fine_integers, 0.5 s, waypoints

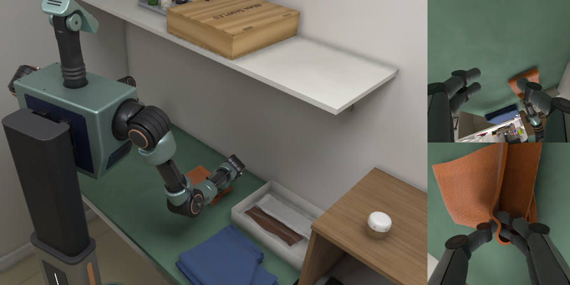R 499 -219 48, 16 49 -86, -25 -82 -51, 0, tips 0 -7 146, 12 5 147, -12 6 147. L 584 187 152, -11 -50 -86, 73 -62 27, 51, tips 0 34 145, 12 -33 147, -12 -34 147. Base. Camera -685 -837 1243, 72 38 -58, 49 -87 4
49855,-21853,4764,-25765,3936,-1170,0,0,-709,14647,1152,524,14749,-1152,608,14743,58430,18680,15187,24573,10374,-4208,5069,0,3435,14515,1152,-3338,14660,-1151,-3351,14673,0,0,0

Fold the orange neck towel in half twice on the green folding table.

49693,-22421,4438,-25856,3951,-1142,0,0,1116,13728,1151,-884,14046,-1151,-782,14122,58438,18722,15172,24567,10370,-4206,5108,0,3440,14511,1152,-3328,14661,-1152,-3361,14667,7,-3,10
